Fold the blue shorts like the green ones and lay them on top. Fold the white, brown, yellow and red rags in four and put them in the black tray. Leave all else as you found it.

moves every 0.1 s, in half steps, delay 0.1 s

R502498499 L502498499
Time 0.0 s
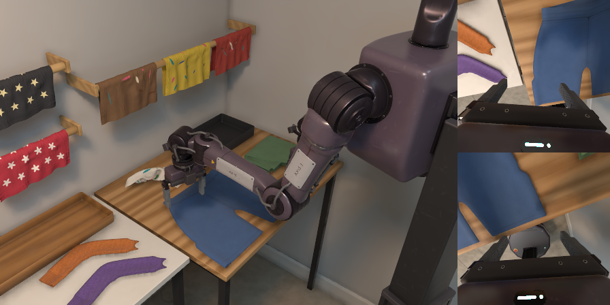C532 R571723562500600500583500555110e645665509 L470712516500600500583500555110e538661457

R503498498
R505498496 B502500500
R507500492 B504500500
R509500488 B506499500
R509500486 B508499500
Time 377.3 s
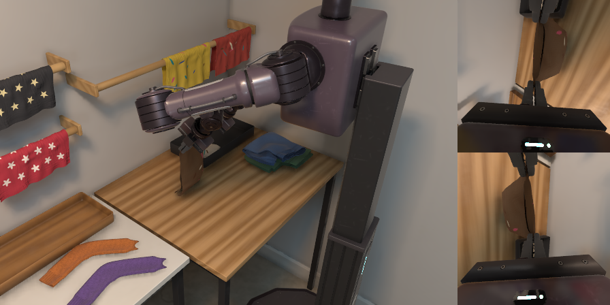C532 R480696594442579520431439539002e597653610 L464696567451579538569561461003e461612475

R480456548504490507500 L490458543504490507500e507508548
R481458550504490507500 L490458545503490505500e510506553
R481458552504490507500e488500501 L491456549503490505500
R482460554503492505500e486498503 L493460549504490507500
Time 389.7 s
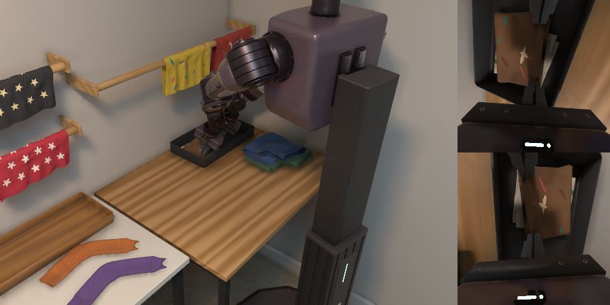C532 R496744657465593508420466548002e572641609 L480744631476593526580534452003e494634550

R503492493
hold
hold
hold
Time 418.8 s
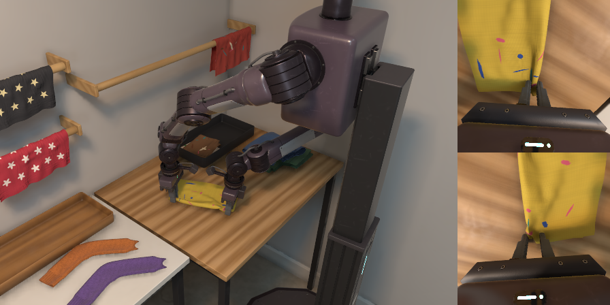C532 R506750547492599508529494596022e591665569 L456750563505600504471505405012e479628512

R500502492500500500497 L500500490
R500502492 L501500489
hold
L501500496
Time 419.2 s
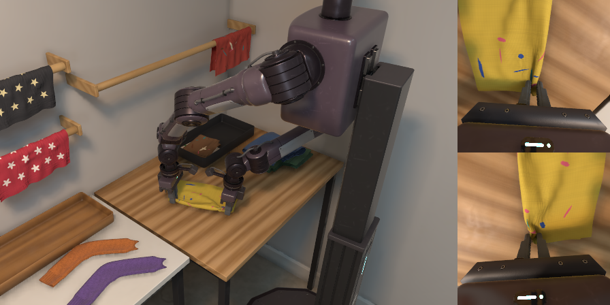C532 R506750546492599509529494596013e590665568 L456750561505600504471506405012e478628511

hold
hold
hold
R503502495500500500494 L501500496498500500494
R502502493500500500494 L501500494498500500494
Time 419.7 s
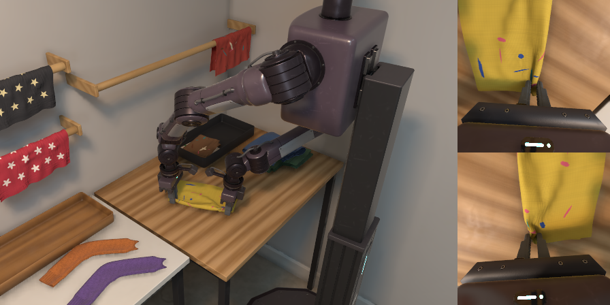C532 R506750546492599509529494596013e590665568 L456750561505600504471506405012e478628511

R501502496498500500494 L501500494500500500494
hold
R504500499 L501498496500500500495
R504498499
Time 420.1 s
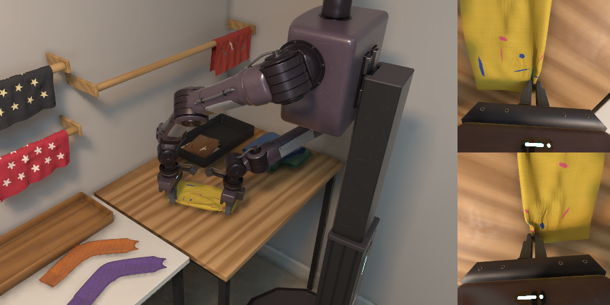C532 R505750545491599508529495596005e590665568 L455750560505600504470505405008e478628510

R506496490 L504496491
R508492482 L506492482
R511492469 L508492467
R515494459 L510492458
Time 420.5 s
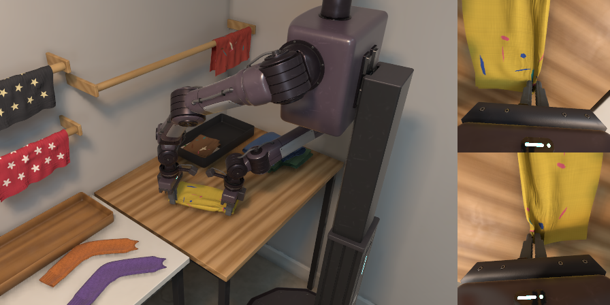C532 R506750543492599508529495596005e591665568 L456750559505600504470505405007e475626508

R516496455 L512494456
R514498455 L512496458
R510502467 L512500466
R507502478 L509502477
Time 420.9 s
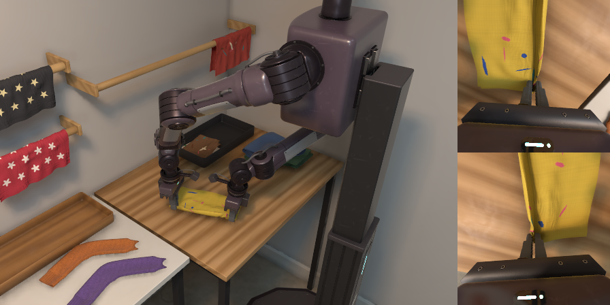C532 R509749534492599508529495596005e590665566 L458749549505600504470505405007e469623498

R506502490
R503500497500500500500 L503500497
hold
hold
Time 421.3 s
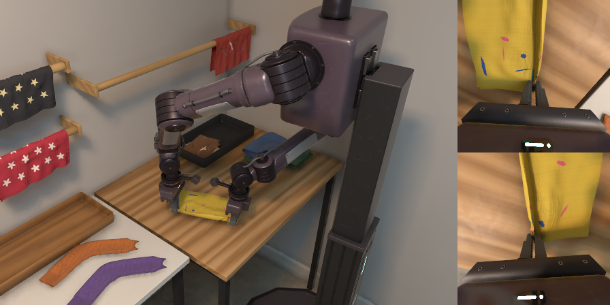C532 R510750531492599508529495596005e590665565 L459749546505600504470505405007e468623496

R502500500500500500509 L502500500500500500507
R501500498500500500515 L501500498500500500513
R501500496 L501500496
R501500494500500500517 L500498492498500500512
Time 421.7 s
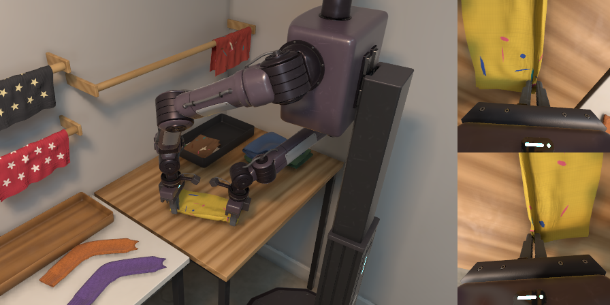C532 R510750530492599508529495596005e589665564 L458750546505600504470505405017e468623496

R500498492 L500496490
R500492492500500500510 L500492492
R501484494 L501482494
R501472496 L501472498500500502504
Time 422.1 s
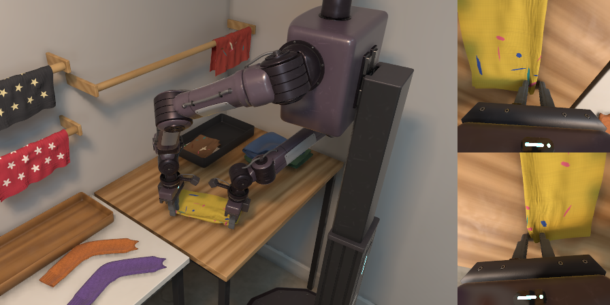C532 R509749529492599508529494596025e588665564 L458749544505600503470505405022e468623495

R502460500 L502458500
R505454503500498500500 L504452501500498500500
R506466509500492500500 L510464498500492498500
R507482513500486500503 L517482494501486498500
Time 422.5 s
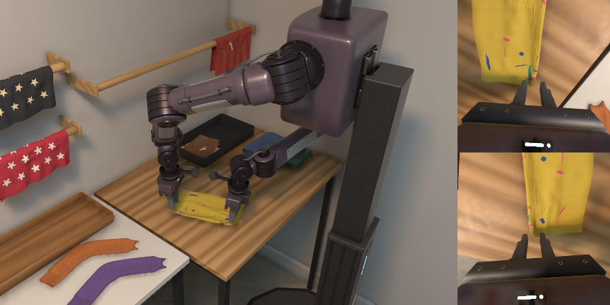C532 R509740528492599508528495596025e589665566 L458740544504600504472505404026e464617491

R507488519500478500500 L526488489501478498500
R510488524502472500500 L532488486501472498500
R513488526501468498500 L535488485500468498500
R513488526500468498500 L535488485500468498503
